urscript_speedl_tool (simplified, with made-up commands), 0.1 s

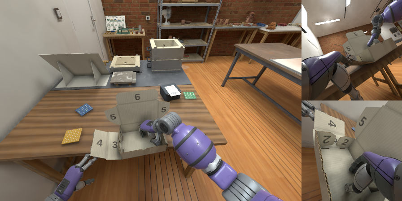R -17 555 330, 0 100 0, -78 0 63, 39, tips 15 20 124, 23 73 125, 6 73 125, -10 40 66. L -251 567 187, 36 67 65, -17 73 -66, 96, tips 15 12 123, 24 -104 125, 6 -105 125, -10 -41 66. Base. Head -4 42. Camera 1313, 0 66 75, 100 0 0

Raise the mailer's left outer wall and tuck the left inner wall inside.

right: speedl(in_tool([0.000, 0.000, 0.000, 0.00, 0.00, 0.00]), a=5)
right: rq_move(154)
right: set_thumb([0.000, 0.000, 0.000])
right: set_index([0.000, 0.000, 0.000])
right: set_middle([0.000, 0.000, 0.000])
right: set_ring([0.000, 0.000, 0.000])
left: speedl(in_tool([0.067, -0.110, -0.037, -0.03, 0.07, 0.19]), a=5)
left: rq_move(0)
left: set_thumb([0.000, 0.000, 0.000])
left: set_index([0.000, 0.000, 0.000])
left: set_middle([0.000, 0.000, 0.000])
left: set_ring([0.000, 0.000, 0.000])
set_base([0.000, 0.000, 0.00])
set_head([0.00, 0.00])
